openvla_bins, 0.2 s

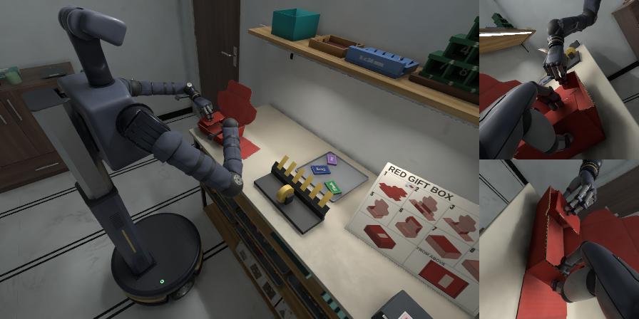R -52 -116 1253, 24 52 82, -41 -71 57, 0, tips 15 39 124, 23 50 126, 7 51 125, -10 40 64, -21 39 58. L -190 -237 1357, 31 89 34, -62 -8 78, 47, tips 14 -16 124, 24 -77 125, 6 -79 125, -10 -42 58, -22 -41 53. Base. Camera 807, 2 -74 -67

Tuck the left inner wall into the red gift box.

129 127 133 129 116 117 0 128 129 127 127 127 127 128 128 128 128 128 126 128 128 126 128 128 128 128 128 128 85 128 128 128 128 128 128 128 128 128 128 128 128 128 128 128 128 128 128
